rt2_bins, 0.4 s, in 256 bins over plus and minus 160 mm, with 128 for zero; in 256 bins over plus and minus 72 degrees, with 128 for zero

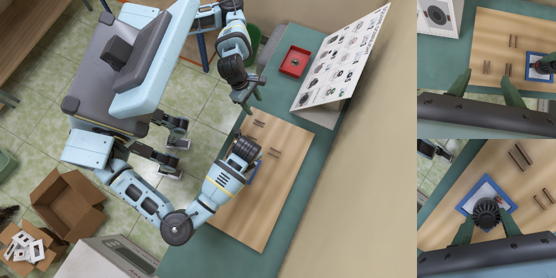R 528 -135 68, 0 1 -100, 74 67 0, 50. L 524 84 138, 46 -17 -87, -35 -94 0, 60. Base. Camera 530 -347 1025, -16 28 -95, 97 22 -10

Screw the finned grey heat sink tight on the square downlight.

0 128 128 128 128 128 68 104 128 128 128 128 128 128 115 128 128 128
